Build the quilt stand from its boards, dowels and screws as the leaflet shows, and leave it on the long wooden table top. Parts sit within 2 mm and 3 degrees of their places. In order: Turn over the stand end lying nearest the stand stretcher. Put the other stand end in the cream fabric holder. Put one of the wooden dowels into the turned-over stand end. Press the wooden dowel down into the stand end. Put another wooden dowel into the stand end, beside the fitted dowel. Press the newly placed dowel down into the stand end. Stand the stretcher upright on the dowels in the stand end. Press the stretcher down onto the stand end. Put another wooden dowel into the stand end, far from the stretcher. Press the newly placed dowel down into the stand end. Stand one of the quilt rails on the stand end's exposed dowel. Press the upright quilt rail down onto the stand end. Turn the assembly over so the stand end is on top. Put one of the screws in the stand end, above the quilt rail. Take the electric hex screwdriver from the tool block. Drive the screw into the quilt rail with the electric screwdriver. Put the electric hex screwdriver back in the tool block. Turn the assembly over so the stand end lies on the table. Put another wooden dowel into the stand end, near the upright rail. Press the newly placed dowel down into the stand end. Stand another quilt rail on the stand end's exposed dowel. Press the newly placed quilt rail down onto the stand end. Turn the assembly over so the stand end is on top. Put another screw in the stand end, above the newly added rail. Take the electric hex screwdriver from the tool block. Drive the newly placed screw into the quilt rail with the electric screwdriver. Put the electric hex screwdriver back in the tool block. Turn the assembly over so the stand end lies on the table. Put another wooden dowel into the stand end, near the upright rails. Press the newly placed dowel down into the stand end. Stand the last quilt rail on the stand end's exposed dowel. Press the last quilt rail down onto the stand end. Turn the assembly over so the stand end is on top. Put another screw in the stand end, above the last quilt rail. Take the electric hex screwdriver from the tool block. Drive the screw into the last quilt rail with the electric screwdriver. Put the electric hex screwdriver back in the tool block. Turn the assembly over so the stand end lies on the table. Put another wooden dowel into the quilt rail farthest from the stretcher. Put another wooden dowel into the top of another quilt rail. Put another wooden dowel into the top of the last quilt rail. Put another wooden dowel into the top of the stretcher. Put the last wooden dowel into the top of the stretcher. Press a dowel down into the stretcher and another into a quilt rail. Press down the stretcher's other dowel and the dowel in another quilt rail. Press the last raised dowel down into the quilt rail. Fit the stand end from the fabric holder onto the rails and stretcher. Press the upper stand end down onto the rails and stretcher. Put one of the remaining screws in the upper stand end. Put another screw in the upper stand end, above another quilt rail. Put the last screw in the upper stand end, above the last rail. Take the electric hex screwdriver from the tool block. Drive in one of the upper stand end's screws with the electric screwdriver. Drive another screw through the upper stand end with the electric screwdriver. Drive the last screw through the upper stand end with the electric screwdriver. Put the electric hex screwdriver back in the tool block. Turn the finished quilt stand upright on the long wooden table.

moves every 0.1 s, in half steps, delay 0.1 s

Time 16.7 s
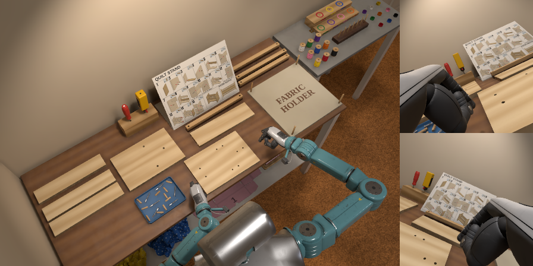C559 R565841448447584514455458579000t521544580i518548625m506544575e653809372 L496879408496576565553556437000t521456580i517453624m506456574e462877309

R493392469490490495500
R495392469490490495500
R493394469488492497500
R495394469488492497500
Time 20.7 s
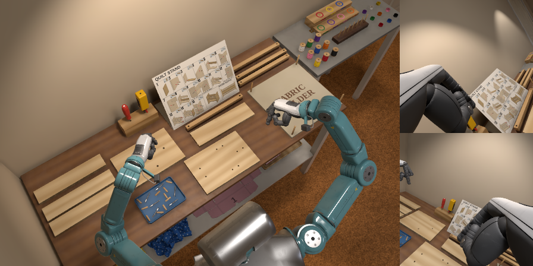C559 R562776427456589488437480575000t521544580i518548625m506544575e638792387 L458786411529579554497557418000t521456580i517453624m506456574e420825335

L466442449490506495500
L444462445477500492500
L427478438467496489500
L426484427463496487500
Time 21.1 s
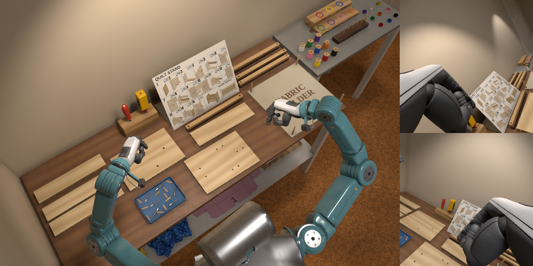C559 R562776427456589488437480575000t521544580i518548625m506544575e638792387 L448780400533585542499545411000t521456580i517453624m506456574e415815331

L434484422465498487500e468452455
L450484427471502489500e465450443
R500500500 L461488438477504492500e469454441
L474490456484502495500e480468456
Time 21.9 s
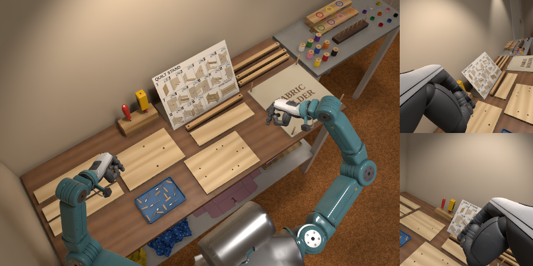C559 R562776427456589488437480575000t521544580i518548625m506544575e638792388 L435776380541589519500520402000t521456580i517453624m506456574e406803316

hold
hold
B504502500
B516505500
R498502504498500500500 B531509501
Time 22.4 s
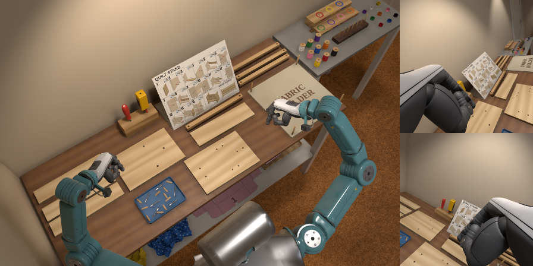C559 R561775428456589488437479575000t521544580i518548625m506544575e636792390 L433775382541589519500521402000t521456580i517453624m506456574e405803319

L495504510498500498500 B542513501
L495504508 B546514501
B541513501
B529509501
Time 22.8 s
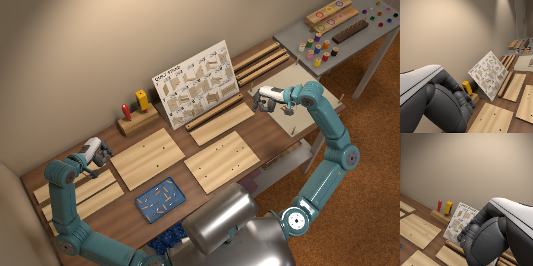C559 R548776446456589487437480575000t521544580i518548625m506544575e624792406 L420776398542589518501520402000t521456580i517453624m506456574e393803334

B513504501
hold
hold
hold
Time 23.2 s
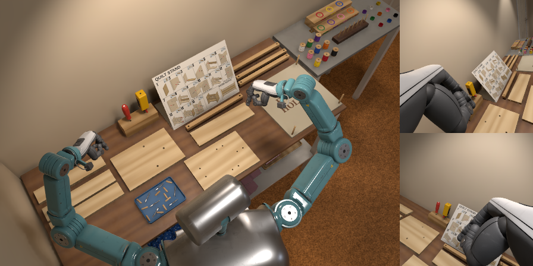C559 R546776447456589487437480575000t521544580i518548625m506544575e622792409 L419776400542589519501520402000t521456580i517453624m506456574e391803336

hold
hold
hold
hold
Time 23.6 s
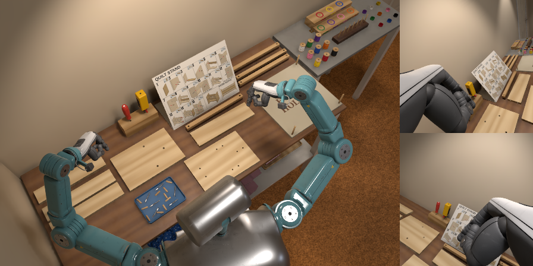C559 R546776448456589487437480575000t521544580i518548625m506544575e622792408 L419776400542589519501520402000t521456580i517453624m506456574e391803336

R498512502e491520511 L500512502e499512506
R498530504e482548525 L498530504e499532514
R497546506498500500500e477568532 L497546506498500500500e496548518
R500548504e479572530 L500548504e495552516
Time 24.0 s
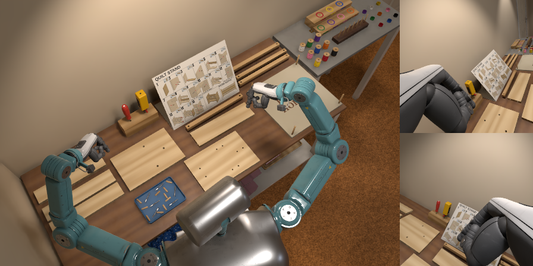C559 R545782448456589486437480575000t521544580i518548625m506544575e619801412 L418782401542589518501520402000t521456580i517453624m506456574e390809338

R500544500e480566528 L500544500e495550516
R500532496e482552523 L500530496e495540512
R503514494e487530515 L503514494502500500500e497520508
R503502494502500500500e491512507 L503500494e498506500
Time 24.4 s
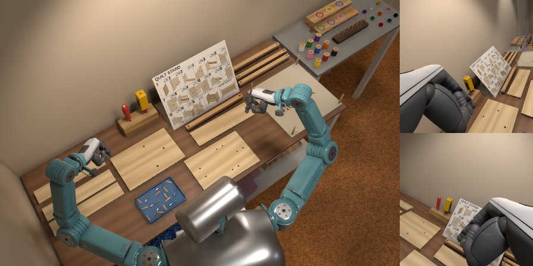C559 R546789448456589486437480575000t521544580i518548625m506544575e616812417 L418789401542589519501520402000t521456580i517453624m506456574e389817341

hold
hold
hold
hold
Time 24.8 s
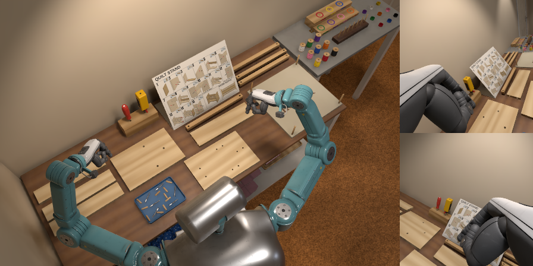C559 R546788448456589487437480575000t521544580i518548625m506544575e616812417 L419788400542589519501520402000t521456580i517453624m506456574e389817340

Lt500499501i500498501
Lt499500513i499486503m500500508
Lt497514535i500466504m499493527
Lt495541542i501454502m498467546
Lt495553528i503456498m498443541
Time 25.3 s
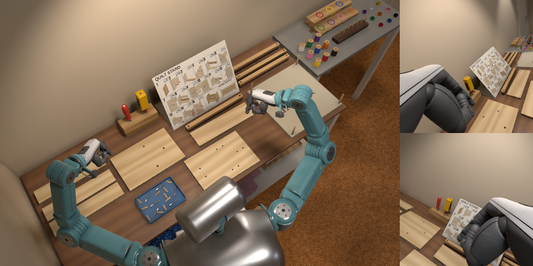C559 R546788448456589487437480575000t521544580i518548625m506544575e616812417 L419788400542589519501520402003t520461605i517433629m505454593e389817340

Lt497543509i504473497m499445522
Lt499519498i503485496
Lt500507498
hold
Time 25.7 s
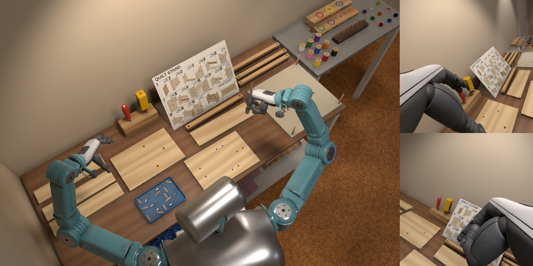C559 R546788448456589487437480575000t521544580i518548625m506544575e616812417 L419788400542589519501520402096t516509624i521398625m504396626e389817340

Rt500500501i499502501
Rt499499513i499513503m500500506
Rt497486535i500533504m499510530
Rt495459542i501546502m498538547
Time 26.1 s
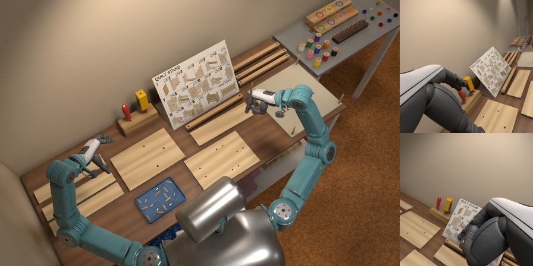C559 R546788448456589487437480575000t520543596i517559627m506544585e616812417 L419788400542589519501520402096t516512623i521397625m504394626e389817340

Rt495447528i503544497m498559540
Rt497457509i502525497m499552520
Rt499481499i503514497m500524505
Rt500493498i502509497m500510499
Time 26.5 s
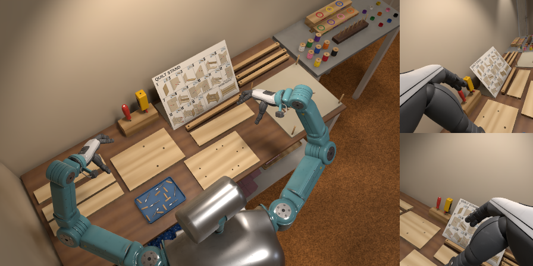C559 R546788448456589487437480575096t515490624i520602626m504602627e616812417 L419788400542589519501520402096t516512623i521397625m504394626e389817340

Rt500497499
Rm500504499
hold
hold
R490508503498504500500 L500510504498494500500
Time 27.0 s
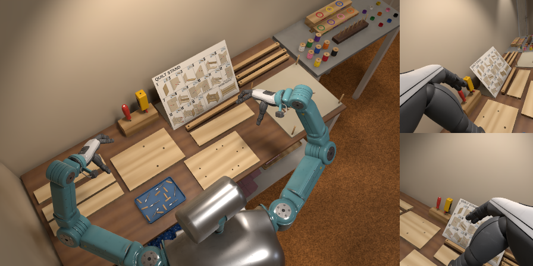C559 R546788448456589487437480575096t515488623i521602626m504606625e616812417 L419788400542589519501520402096t516512623i521397625m504394626e389817340

R475520508494510499500 L497524512494484497500e492502477
R457538512488518497500 L494542518488472495500e489506469
R441554513482526496500 L494556522485460493500e490514471
R431566514478532496500 L494568526483452492500
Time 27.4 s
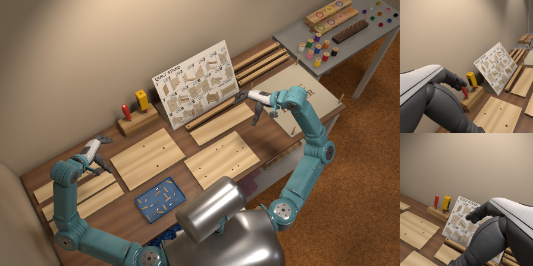C559 R539794449456589486444485582096t515488623i521602626m504607625e613814419 L418794403541589520516514402096t516512623i521397625m504394626e388818335

R424572516478536496500 L494574528481448492500
R420576515478538496500 L494580528481446490500
R420578515478538496500 L493580530481444490500
R420576515476538496500 L493578530481444490500e500502502
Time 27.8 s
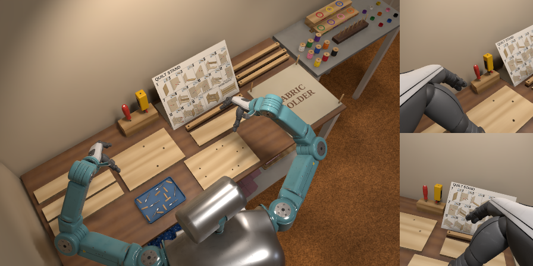C559 R523809452455587483467501594096t515488623i521601626m504607625e604817424 L417810409539589522552499414096t516512623i521397625m504394626e388822335

R420576515476536496500 L495578530479446490500e501496508
R420576515476536498500 L494578528479446490500e505494516
R420576517478538496500 L493578530481446490500e510492527
R420576517478538496500 L493578530481444492500e508484525
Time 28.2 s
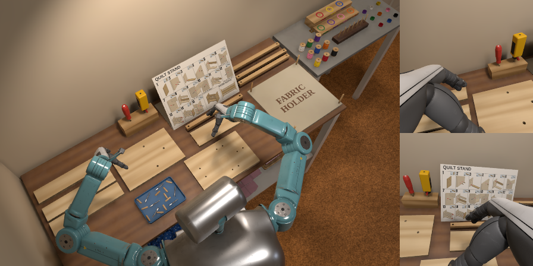C559 R507825456452585480493519598096t515488623i521601626m504607625e590821429 L415827415536590523580483442096t516512623i521397625m504394626e388821338

R420576515478538496500 L493578530481444490500e511484531
R422576515476538496500 L493576530481444490500e515486537
R420576515476538496500 L493578530481446490500e519484542
R420576515478538496500 L493578530479446492500e522482546
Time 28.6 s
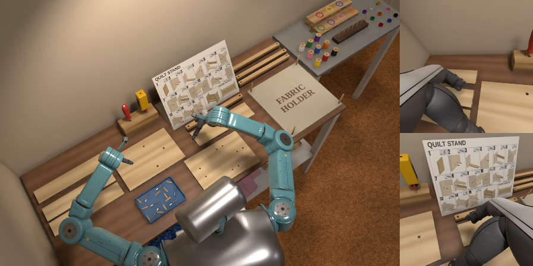C559 R490841459449584479520535591096t515488623i521601626m504607625e571824431 L414843421533591524594471482096t516512623i521397625m504394626e391818345

R421576513478536496500 L491578529479444492500e528486551
R420576515478536496500 L493578530481444490500e532498553
R420576515478538498500 L493576530481446490500
R429570514480534498500 L494570528483450492500
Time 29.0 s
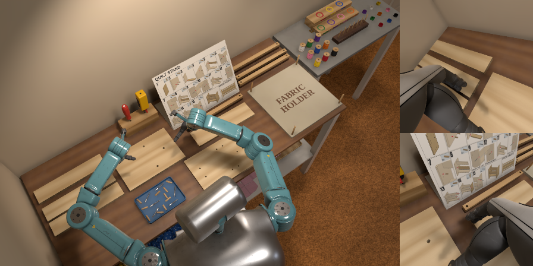C559 R473857462446582479544548576096t515488623i521601626m504607625e550827427 L412860427530593522590465524096t516512623i521397625m504394626e398817357

R439558511482528496500 L496560524484458495500
R455542508488522497500 L497544516488468495500
R469528505492516499500e448484475 L497530510492480497500
R484514505e473486488 L499516506496488500500
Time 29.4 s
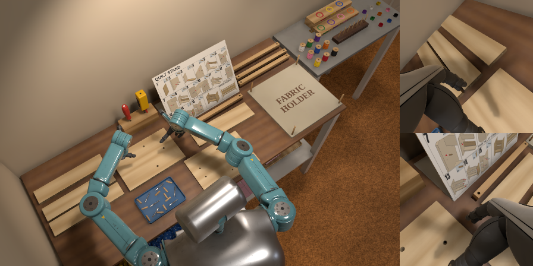C559 R461869464444580480559556558096t515488623i521601626m504607625e534825421 L411872432528594520577465553096t516512623i521397625m504394626e405822365

R494504503 L502508502500496500500
R498502500500500500500 L500502500
hold
hold
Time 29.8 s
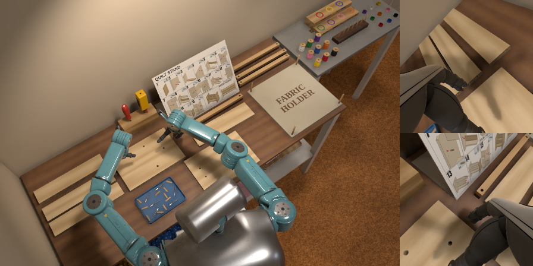C559 R460870465444580480560556557096t515488623i521601626m504607625e533825420 L411873432528594520576466555096t516512623i521397625m504394626e405822365

hold
hold
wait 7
R500516500 L502518502
R500536502500502500500e504508500 L504536504
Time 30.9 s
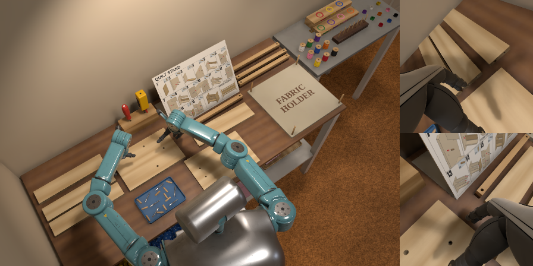C559 R460870465444580480559556558096t515488623i521601626m504607625e533825420 L411873432528594520576465554096t516512623i521397625m504394626e405823365

R500550502e504510500 L504548504
R500548502e502512498 L502548502
R500538498e502510498 L500538500
R498524498e498506498 L502526500
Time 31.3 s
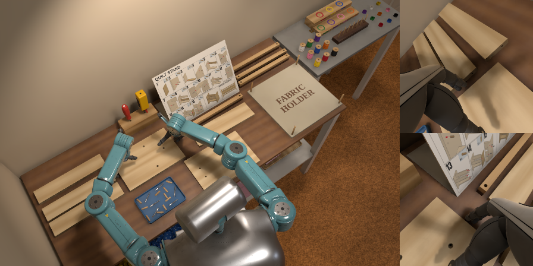C559 R460879465443580481560556557096t515488623i521601626m504607625e533827420 L412883433528594520576466554096t516512623i521397625m504394626e406827366

R494512497e496500496 L506512504
R493504493e494496497 L507504507
R493504493
hold
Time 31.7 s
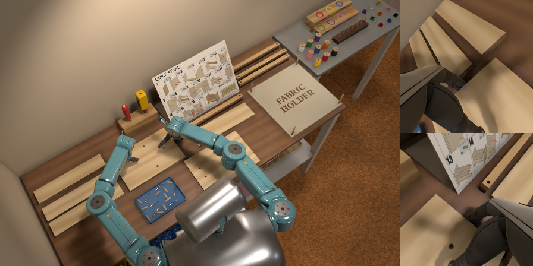C559 R459881464444581481560555557096t515488623i521602625m504606625e532827419 L413885434528594520576466555096t516512623i521396625m504394626e407828366

Ri501505498 Li501497499
hold
Ri501506498 Li501497499
hold
Ri500503499 Li500499500
